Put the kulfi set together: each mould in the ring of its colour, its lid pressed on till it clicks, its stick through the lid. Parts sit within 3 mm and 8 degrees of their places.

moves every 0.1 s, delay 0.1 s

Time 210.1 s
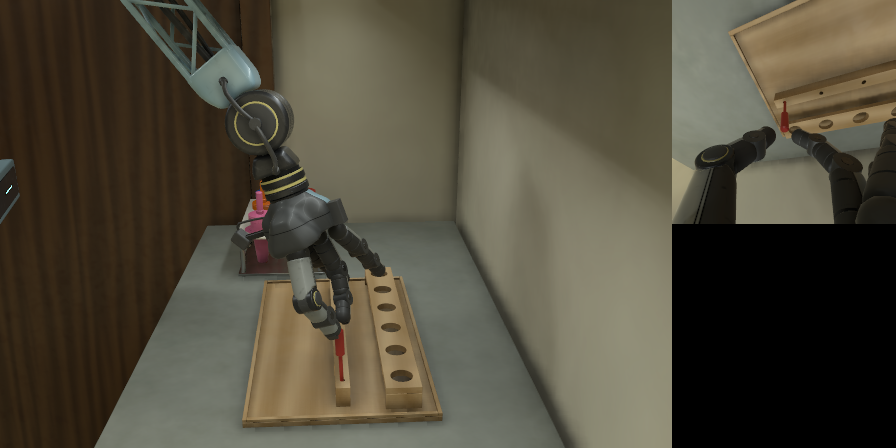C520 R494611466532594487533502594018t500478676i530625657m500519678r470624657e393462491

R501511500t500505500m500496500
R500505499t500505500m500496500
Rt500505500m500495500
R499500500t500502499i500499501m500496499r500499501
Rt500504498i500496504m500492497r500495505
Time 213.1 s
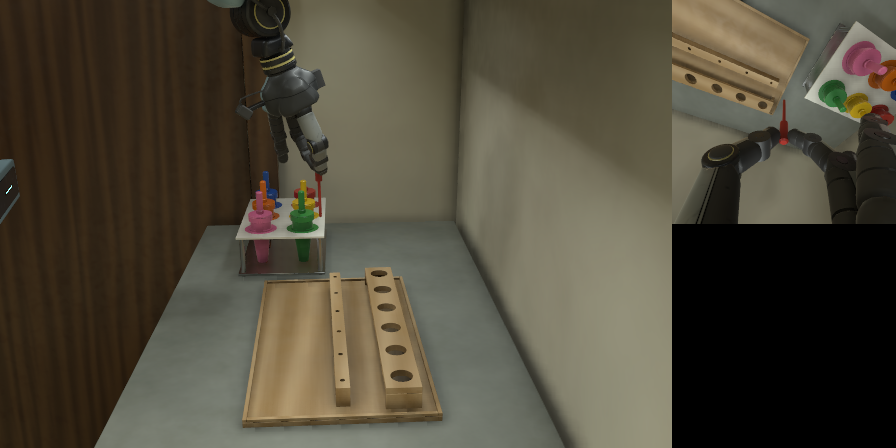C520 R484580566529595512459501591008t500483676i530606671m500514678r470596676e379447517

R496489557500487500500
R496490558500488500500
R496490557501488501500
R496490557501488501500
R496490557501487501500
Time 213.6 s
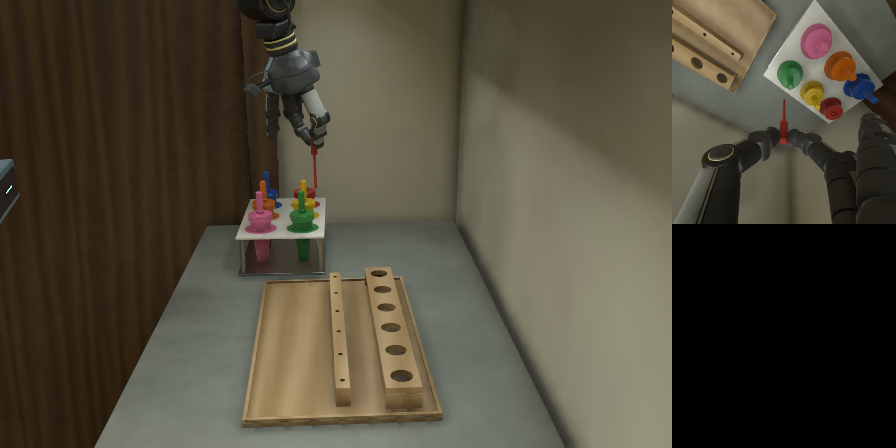C520 R482575596524595517440501580008t500483676i530606671m500514678r470596676e384449524

R496491558500487500500
R496496558500487500500
R496502556500488500500
R496513549501490501500
R497523539501492500500
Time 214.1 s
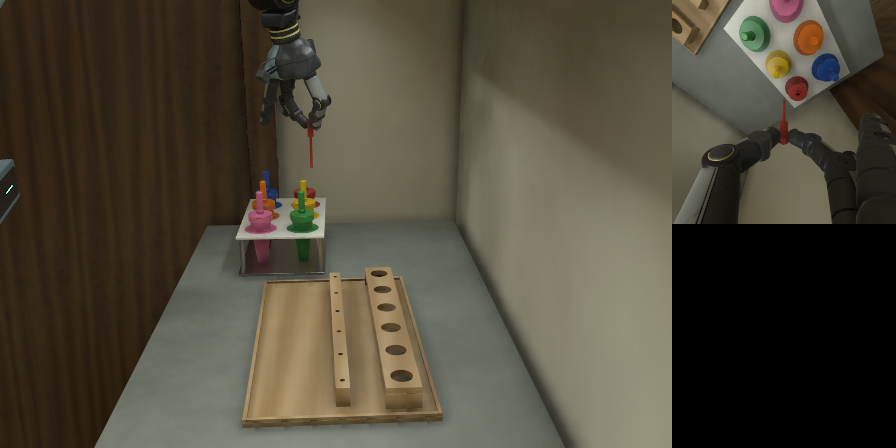C520 R479573625519596522424501565008t500483676i530606671m500514678r470596676e393455533

R499525523501495500500
R499519510
R500510501500499500500
R500505499
R500502500
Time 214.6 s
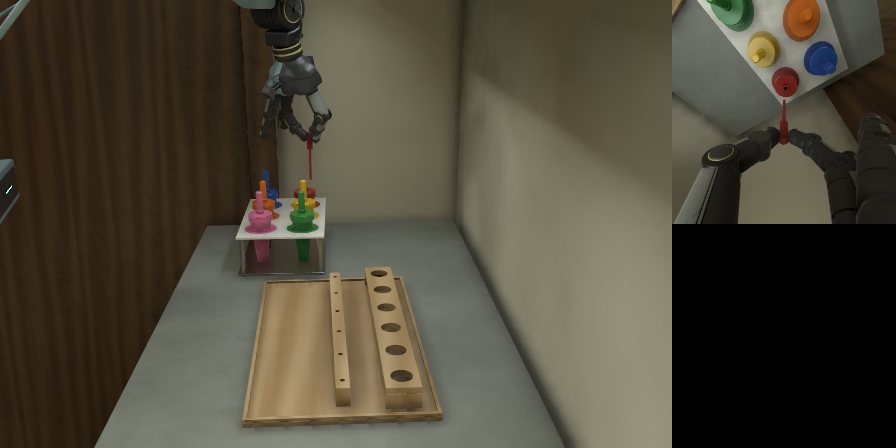C520 R478582633517596523420500560008t500483676i530606671m500514678r470596676e401462539

hold
hold
hold
R495500494502500499500
R491500488504500499500
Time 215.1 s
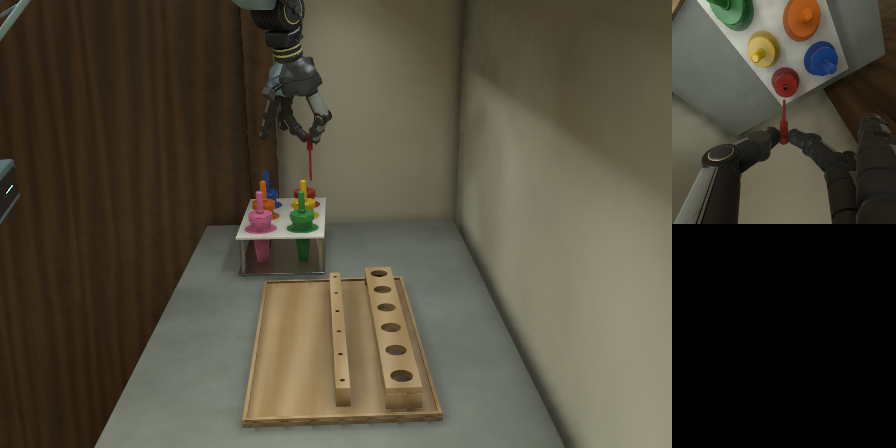C520 R478583633517596523420500559008t500483676i530606671m500514678r470596676e401462539

R490500486
R493501490
R496505496
R498505499
R500505499
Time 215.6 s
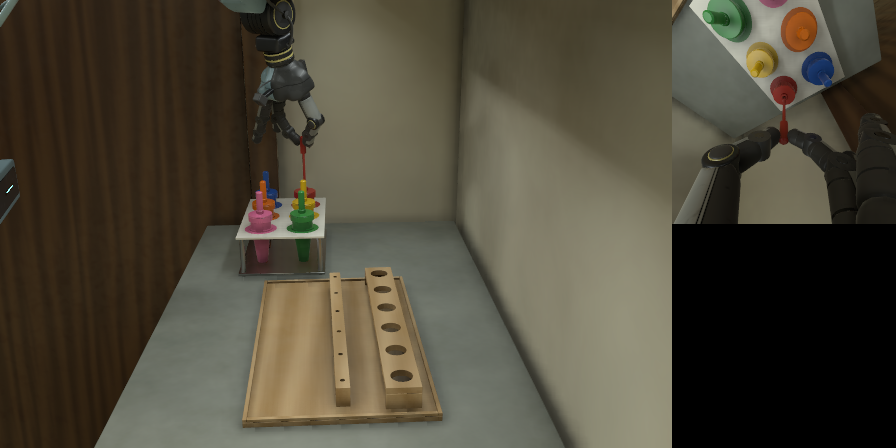C520 R475584629518595527420499559008t500483676i530606671m500514678r470596676e398459534

R500506500
R500506500
R500506500
hold
hold
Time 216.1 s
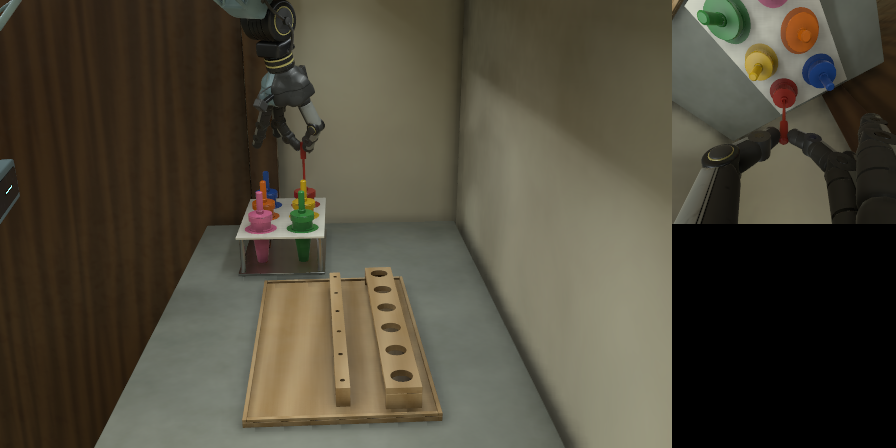C520 R475587629518595527420498559008t500483676i530606671m500514678r470596676e399460535

hold
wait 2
R500504500
R500510500
R500519500
R500525500
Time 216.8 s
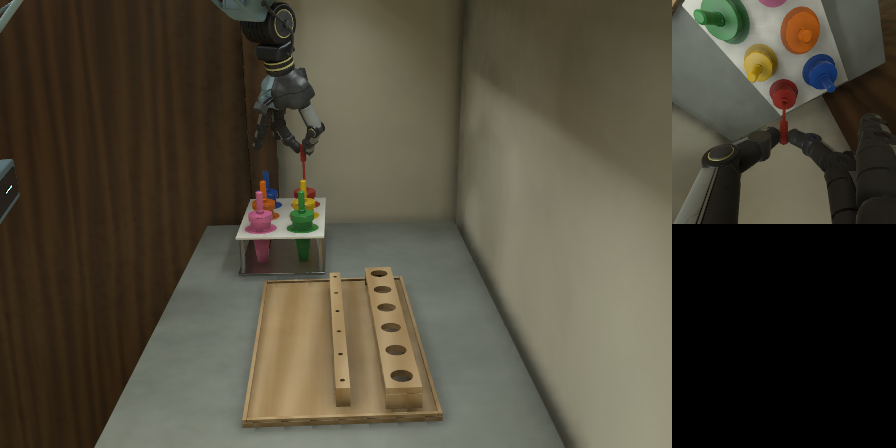C520 R475589629518595527420498559008t500483676i530606671m500514678r470596676e400461535

R500528500
R500526500
R500519500
R500512499t500506498i500501499m500491497r500499500
R500507500t500502499m500497499
